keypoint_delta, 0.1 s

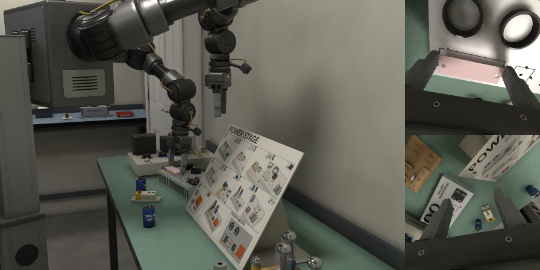R 53 187 1317, 0 100 0, -26 0 -97, 60. L -100 426 1552, -12 99 -7, 48 0 -87, 93. Base. Camera 490, 0 19 98, 100 1 0

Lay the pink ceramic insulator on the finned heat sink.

R499500500 L500504500498500505502500497 B500500500
